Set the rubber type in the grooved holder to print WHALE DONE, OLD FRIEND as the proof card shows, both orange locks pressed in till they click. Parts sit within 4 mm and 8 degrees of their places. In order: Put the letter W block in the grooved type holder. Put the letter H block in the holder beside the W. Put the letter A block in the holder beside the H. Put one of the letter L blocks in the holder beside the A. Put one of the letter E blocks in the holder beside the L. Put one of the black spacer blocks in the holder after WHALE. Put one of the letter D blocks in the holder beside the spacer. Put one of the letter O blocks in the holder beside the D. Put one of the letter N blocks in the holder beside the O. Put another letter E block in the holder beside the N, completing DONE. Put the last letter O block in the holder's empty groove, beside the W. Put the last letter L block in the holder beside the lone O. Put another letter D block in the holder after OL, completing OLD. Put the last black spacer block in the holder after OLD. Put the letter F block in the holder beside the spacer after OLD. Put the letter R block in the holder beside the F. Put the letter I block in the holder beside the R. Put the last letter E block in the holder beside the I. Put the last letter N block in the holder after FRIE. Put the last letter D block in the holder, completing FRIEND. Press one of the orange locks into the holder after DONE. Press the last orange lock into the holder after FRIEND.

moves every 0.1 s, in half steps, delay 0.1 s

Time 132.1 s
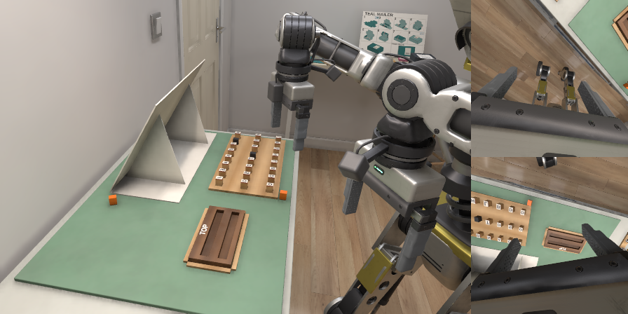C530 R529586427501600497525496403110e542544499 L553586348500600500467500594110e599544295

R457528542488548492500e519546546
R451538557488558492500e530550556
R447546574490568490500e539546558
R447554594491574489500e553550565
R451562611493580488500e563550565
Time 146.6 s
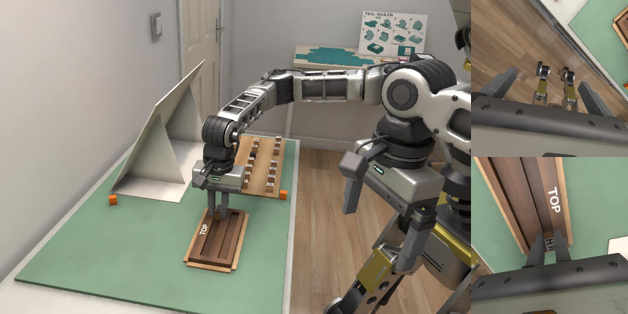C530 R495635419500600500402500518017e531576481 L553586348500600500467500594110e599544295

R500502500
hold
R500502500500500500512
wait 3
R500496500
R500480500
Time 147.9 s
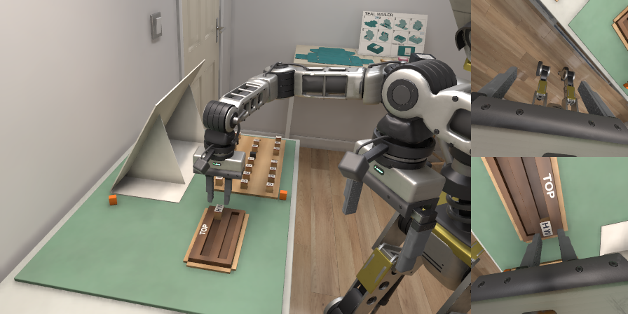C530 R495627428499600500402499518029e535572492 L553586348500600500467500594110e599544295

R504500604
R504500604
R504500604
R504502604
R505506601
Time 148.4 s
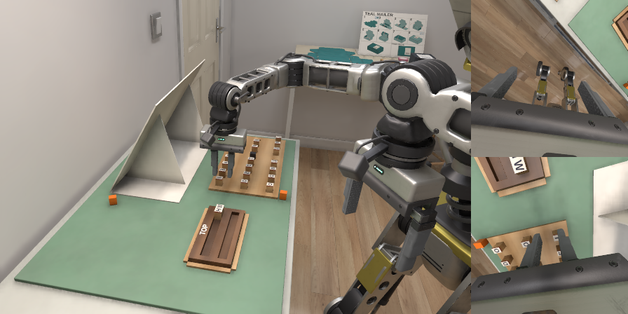C530 R496627456499600500402499518029e547570511 L553586348500600500467500594110e599544295

R503508593
R502512573
R502514550
R502510524
hold
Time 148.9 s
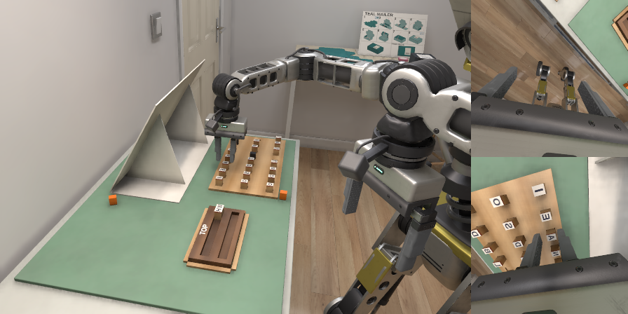C530 R497629475500600500402500518029e555570518 L553586348500600500467500594110e599544295

hold
R500500500
R498502501
R498516501
R500528500
R500528500
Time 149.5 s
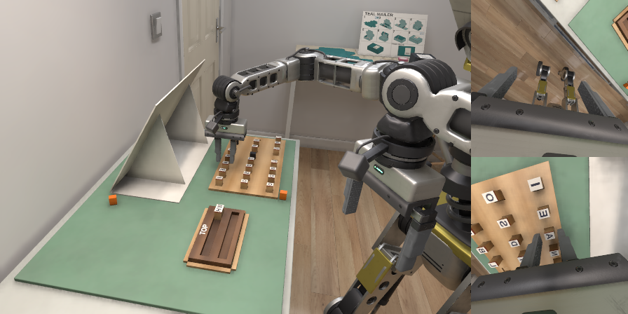C530 R497633476500600500402500518029e555570518 L553586348500600500467500594110e599544295

R500518500
R500510500
hold
hold
R502500499500500500471
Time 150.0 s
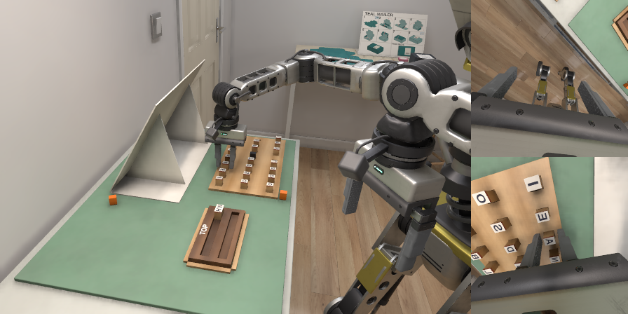C530 R497635476500600500402500518029e555571518 L553586348500600500467500594110e599544295

hold
R500500500
hold
R500496500
R500482500
R499464496
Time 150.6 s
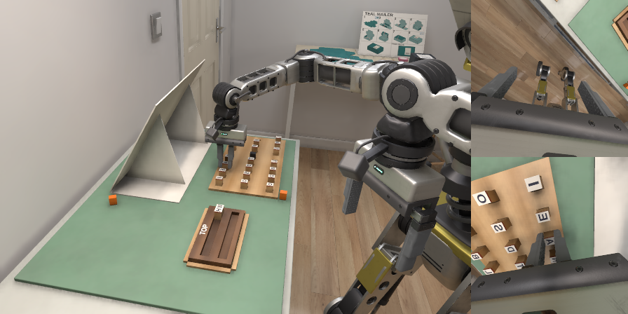C530 R497635476500600500402500518017e555571518 L553586348500600500467500594110e599544295

R498448481
R498440463e480486485
R496458434e467490472
R495484411e456500458
R497500400e450508448
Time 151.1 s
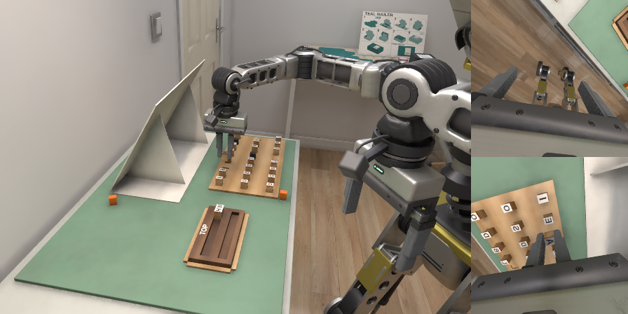C530 R496623465500600500402500518017e549569512 L553586348500600500467500594110e599544294

R495502399e451508442
R494500400e450508435
R494500400e455504434
R497500400
R497500400
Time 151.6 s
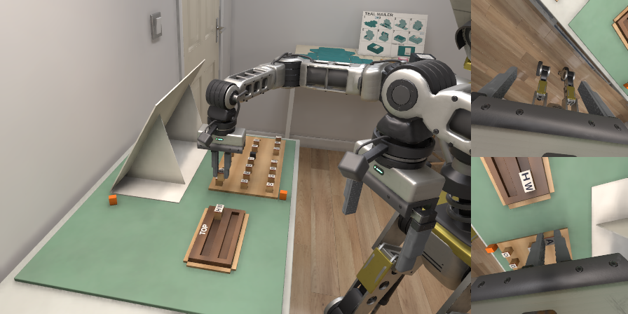C530 R495623438500600500402500518017e536570495 L553586348500600500467500594110e599544295

R495506404
R495512411
R497518433
R498518456
R498512478
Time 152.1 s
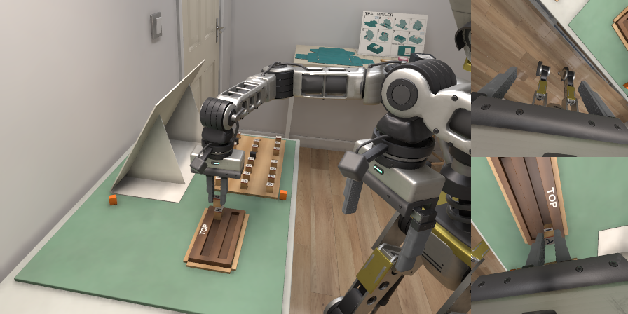C530 R494626416500600500402500518017e530572478 L553586348500600500467500594110e599544295

hold
R500500500
hold
hold
R501508502
R501516502
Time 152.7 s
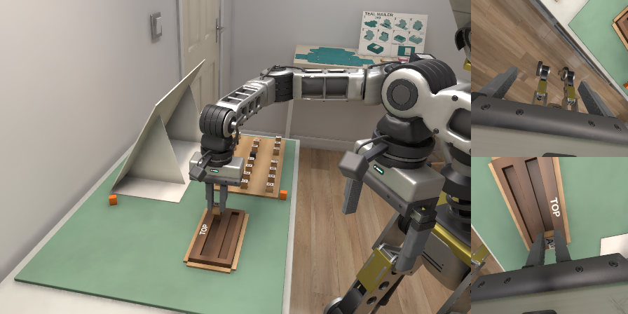C530 R494627415500600500402500518017e529573478 L553586348500600500467500594110e599544295

R501522502
R500522500
R500520500
R500518500
R500516503
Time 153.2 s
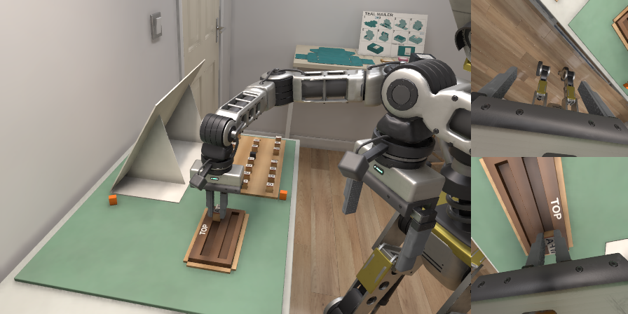C530 R494633415500600500402500518017e530575478 L553586348500600500467500594110e599544295

R501512504
R500506503
hold
R500502500
hold
R500502500500500500512
hold
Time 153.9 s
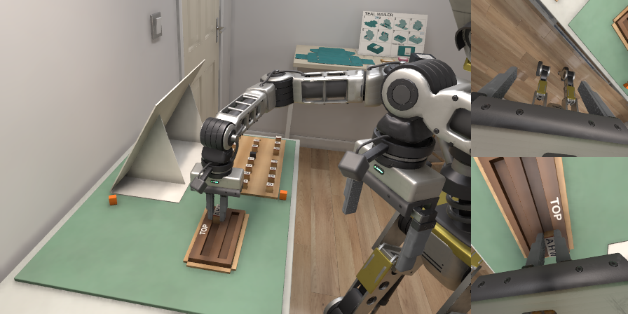C530 R494634415500600500402500518017e530576478 L553586348500600500467500594110e599544295

hold
hold
R500496500
R501478502
R505462509
R522462536
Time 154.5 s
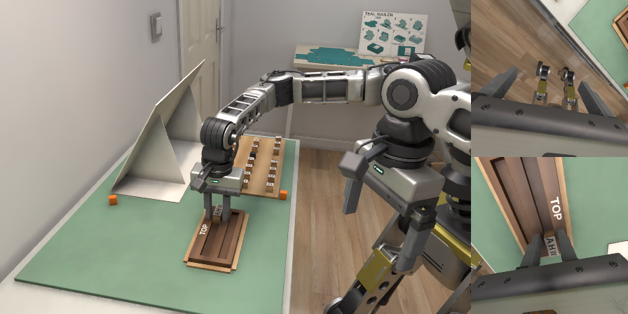C530 R494632416500600500402500518029e530574479 L553586348500600500467500594110e599544295

R541472567
R553484588
R557496596
R558500597
R558500597
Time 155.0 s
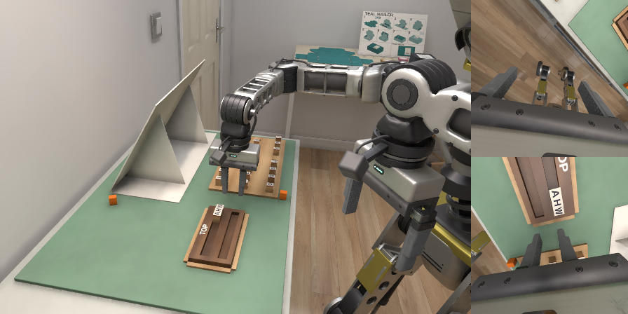C530 R506627436499600500402499518029e541572503 L553586348500600500467500594110e599544295

R559502596
R561502598
R559500599
R558500597
R555504594
